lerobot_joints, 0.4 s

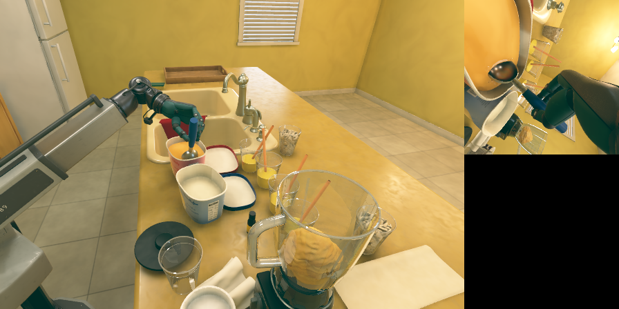R joints -78 112 201 -63 -83 -19, 386 609 1103, 76 -52 -38, 52 84 -12, 17, tips 15 28 122, 21 60 122, 4 60 123, -13 57 119, -28 57 107. Torso joints 447. Camera 818 62 1480, -40 74 -54, 87 49 3
{"j1.pos": -77.9, "j2.pos": 112.4, "j3.pos": 201.5, "j4.pos": -62.7, "j5.pos": -83.3, "j6.pos": -19.1, "grip.pos": 18, "thumb_x.pos": 15.5, "thumb_y.pos": 28.3, "thumb_z.pos": 122.4, "index_x.pos": 21.3, "index_y.pos": 60.0, "index_z.pos": 122.3, "middle_x.pos": 3.8, "middle_y.pos": 59.5, "middle_z.pos": 122.5, "ring_x.pos": -12.5, "ring_y.pos": 57.3, "ring_z.pos": 119.1, "little_x.pos": -27.6, "little_y.pos": 56.9, "little_z.pos": 107.5, "t1.pos": 447.2}

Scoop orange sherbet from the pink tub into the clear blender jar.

{"j1.pos": -79.5, "j2.pos": 112.0, "j3.pos": 206.5, "j4.pos": -63.4, "j5.pos": -84.4, "j6.pos": -18.0, "grip.pos": 2, "thumb_x.pos": 17.7, "thumb_y.pos": 63.2, "thumb_z.pos": 105.9, "index_x.pos": 19.9, "index_y.pos": 41.5, "index_z.pos": 115.8, "middle_x.pos": 4.9, "middle_y.pos": 50.1, "middle_z.pos": 117.9, "ring_x.pos": -11.5, "ring_y.pos": 51.5, "ring_z.pos": 117.2, "little_x.pos": -27.6, "little_y.pos": 56.9, "little_z.pos": 107.5, "t1.pos": 447.2}
